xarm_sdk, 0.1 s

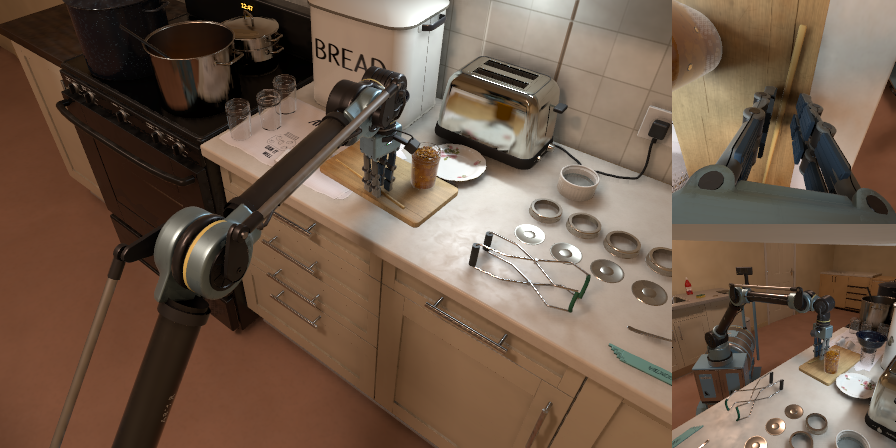R 792 691 44, 0 0 -100, -82 -57 0, 26. Camera 621 -323 858, 5 73 -68, 100 -8 -2
arm.set_servo_cartesian([792.1, 691.5, 44.3, 180.0, 0.3, -55.2])
arm.set_gripper_position(184)

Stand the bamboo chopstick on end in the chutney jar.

arm.set_servo_cartesian([792.2, 691.3, 44.2, 179.9, 0.3, -55.2])
arm.set_gripper_position(127)
